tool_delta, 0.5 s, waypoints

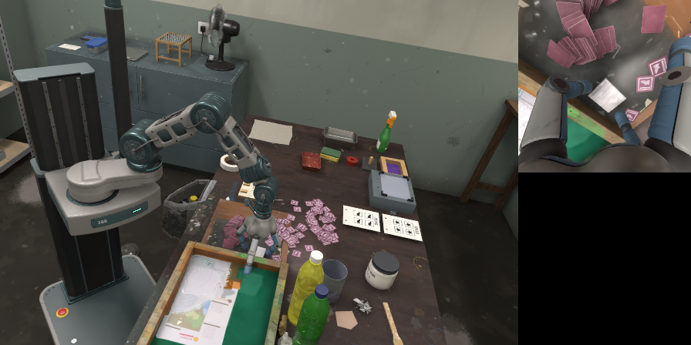R 106 976 947, 0 100 0, 97 0 -26, 64, tips 0 -42 158, 124 0 138, 0 41 158, -124 0 138. Camera 1006, 7 57 82, 99 -12 0

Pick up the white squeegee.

R501501512500500500498t500502500i499500501m500498500r500500500
